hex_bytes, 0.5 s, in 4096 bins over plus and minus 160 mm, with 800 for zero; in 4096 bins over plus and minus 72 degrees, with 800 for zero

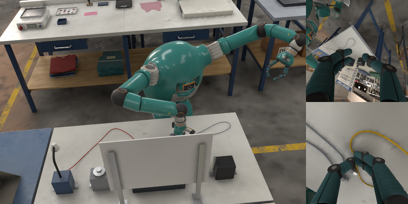R 88 1191 1078, 1 100 1, -50 1 -86, 0, tips 0 -1 144, 12 0 146, -12 2 146. L 613 960 1335, -56 76 -31, 75 32 -57, 24, tips 0 21 145, 12 -20 146, -12 -20 146. Base. Camera 1207, -3 64 77, 100 5 0

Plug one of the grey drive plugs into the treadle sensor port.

7FF9966A77FD80F801FFF800800800800800800800800800800800800800800800CEF800800800800800800800800800800800800
